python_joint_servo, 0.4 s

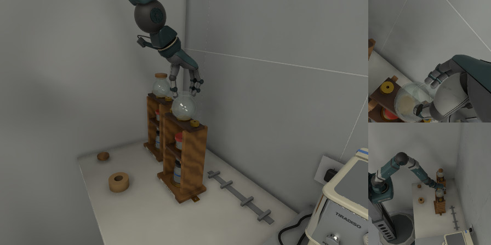R joints 11 39 118 -15 0, 585 -89 367, 1 -1 -100, 98 -19 1, 46, tips 15 16 124, 21 76 126, 4 77 125. Torso joints 902. Base. Camera 153 -530 540, 64 65 -41, 72 -69 4
arm.servo_j([0.195, 0.684, 2.056, -0.257, -0.008])
arm.gripper.move(0.046)
arm.move_thumb(0.015, 0.016, 0.124)
arm.move_index(0.021, 0.076, 0.126)
arm.move_middle(0.004, 0.077, 0.125)
torso.move(0.902)
base.move(0.000, 0.000, 0.000)

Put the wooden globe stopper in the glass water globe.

arm.servo_j([0.193, 0.635, 2.067, -0.218, -0.007])
arm.gripper.move(0.078)
arm.move_thumb(0.015, 0.000, 0.124)
arm.move_index(0.021, 0.093, 0.126)
arm.move_middle(0.004, 0.093, 0.125)
